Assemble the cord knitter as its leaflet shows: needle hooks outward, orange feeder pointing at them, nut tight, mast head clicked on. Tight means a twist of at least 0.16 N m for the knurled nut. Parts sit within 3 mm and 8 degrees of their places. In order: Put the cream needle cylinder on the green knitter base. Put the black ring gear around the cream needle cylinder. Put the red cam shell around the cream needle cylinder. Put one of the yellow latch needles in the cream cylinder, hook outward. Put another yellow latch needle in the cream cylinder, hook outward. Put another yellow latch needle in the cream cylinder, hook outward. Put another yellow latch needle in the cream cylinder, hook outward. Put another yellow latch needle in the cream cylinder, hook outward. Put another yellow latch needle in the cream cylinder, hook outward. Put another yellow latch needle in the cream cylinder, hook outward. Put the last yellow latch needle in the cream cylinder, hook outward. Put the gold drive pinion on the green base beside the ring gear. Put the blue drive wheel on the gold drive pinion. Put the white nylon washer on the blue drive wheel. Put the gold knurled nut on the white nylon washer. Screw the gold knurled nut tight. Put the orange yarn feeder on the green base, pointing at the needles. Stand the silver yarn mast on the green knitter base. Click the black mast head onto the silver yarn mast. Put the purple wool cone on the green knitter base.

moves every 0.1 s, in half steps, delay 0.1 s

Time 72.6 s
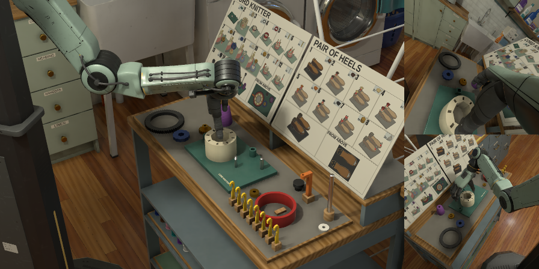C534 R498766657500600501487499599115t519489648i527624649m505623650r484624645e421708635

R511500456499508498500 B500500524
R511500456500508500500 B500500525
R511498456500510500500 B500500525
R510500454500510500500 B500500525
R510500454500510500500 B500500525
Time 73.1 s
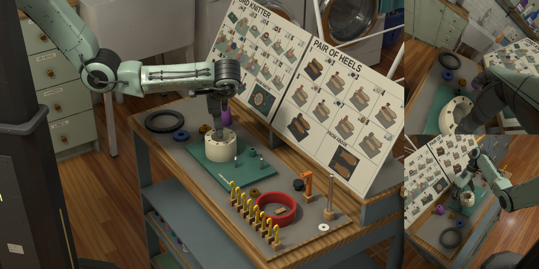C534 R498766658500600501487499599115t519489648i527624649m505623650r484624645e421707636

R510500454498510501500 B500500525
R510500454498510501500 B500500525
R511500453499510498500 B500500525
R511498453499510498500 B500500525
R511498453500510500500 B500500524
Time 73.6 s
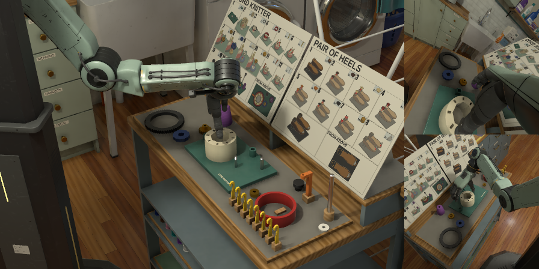C534 R498766658500600501487499599115t519489648i527624649m505623650r484624645e421706636

R511500453500510500500 B500500524
R510500454498510501500 B500500524
R509500457498510501500 B500500525
R511500456499510498500 B500500524
R511500456499508498500 B500500524
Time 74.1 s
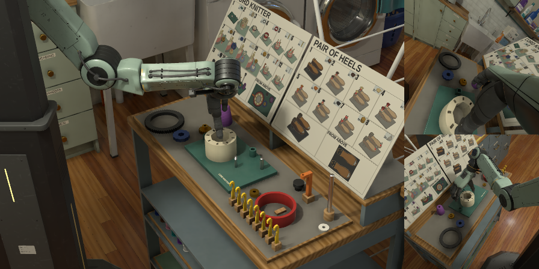C534 R498766658500600501487499599115t519489648i527624649m505623650r484624645e421705636

R510500454500508500500 B500500523
R511500456500510500500 B500500523
R511498456500510500500 B500500523
R510498459498508501500 B500500522
R509500457498508501500 B500500521
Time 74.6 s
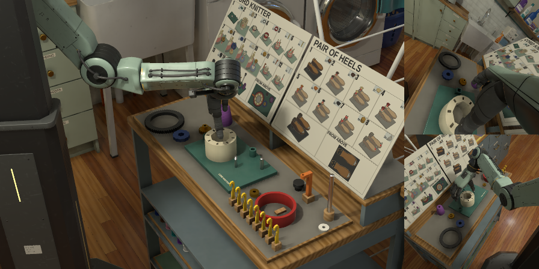C534 R498766657500600501487499599115t519489648i527624649m505623650r484624645e422703636

R508500460500510500500 B500500521
R508500460499510498500 B500500521
R509500461499508498500 B500500521
R509500461500508500500 B500500520
R509500461500508500500 B500500519
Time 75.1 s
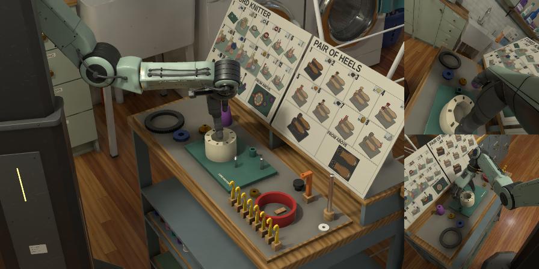C534 R498766657500600501488499599115t519489648i527624649m505623650r484624645e421703635

R510500463500508500500 B500500519
R508500464498508501500 B500500518
R506498465498508501500 B500500517
R507500467500508500500 B500500517
R507500467499506498500 B500500516
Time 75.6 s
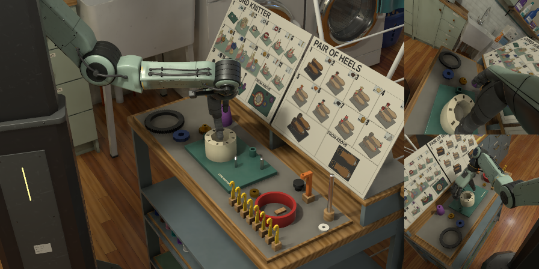C534 R498766656500600501489499599115t519489648i527624649m505623650r484624645e422701635

R506500469499506498500 B500500515
R506498469500506500500 B500500515
R506500472500506500500 B500500514
R506500472500506500500 B500500513
R505500475500506500500 B500500512
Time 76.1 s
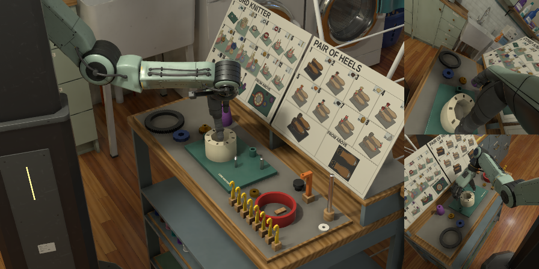C534 R498766655500600501489499599115t519489648i527624649m505623650r484624645e422701634

R506498477500506500500 B500500512
R506500477 B500500511
R504500478498504501500 B500500510
R505500479498504501500 B500500509
R504500482500504500500 B500500508
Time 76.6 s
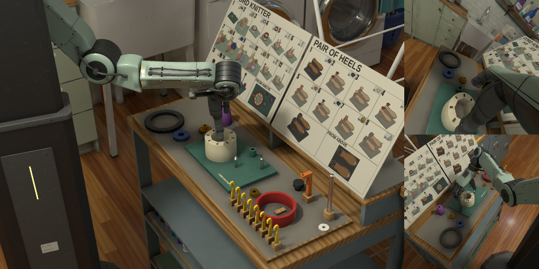C534 R498766654500600500489500599115t519489648i527624649m505623650r484624645e422699634

R504500482500504500500 B500500508
R502500483499504498500 B500500507
R502498487 B500500506
R502500487500502500500 B500500504
R502500487500504500500 B500500504
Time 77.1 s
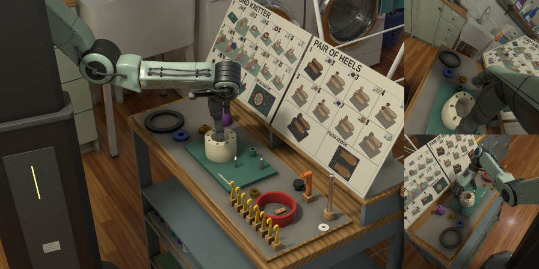C534 R499766653500600500490500599115t519489648i527624649m505623650r484624645e422699633

R502500490
R502500495 B500500502
R502500495
hold
R498498501
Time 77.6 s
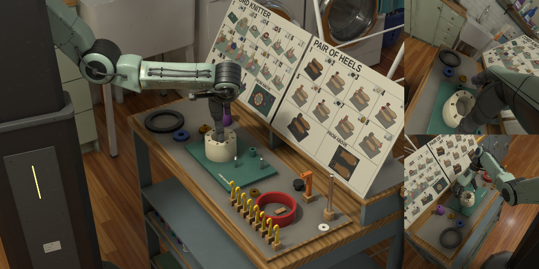C534 R499766653500600500490500600115t519489648i527624649m505623650r484624645e422699633

B498500500
R498500505 B497500500
R499500507 B496500500
R497500508 B495500500
R496500509 B495500500
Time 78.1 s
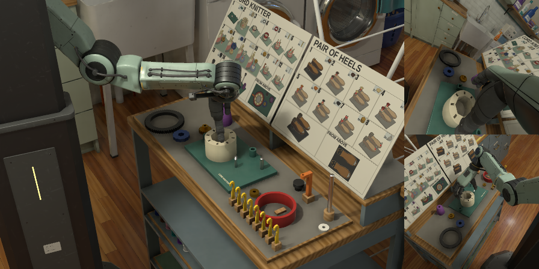C534 R499766653501600500490500600115t519489648i527624649m505623650r484624645e422700632

R495500512 B494500500
R494500514 B493500500
R495500516 B492500500
R495500516 B491500500
R494500519 B490500500
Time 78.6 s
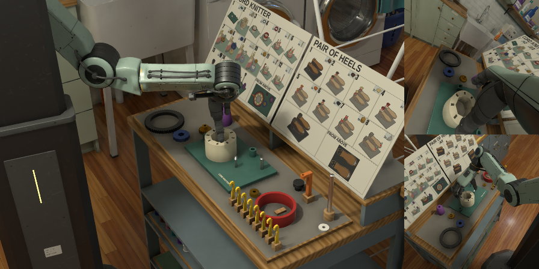C534 R499766653500600500490500600115t519489648i527624649m505623650r484624645e421701630

R492500520 B489500500
R493500522 B488500500
R492500523 B488500500
R492500524 B488500500
R491500525 B487500500
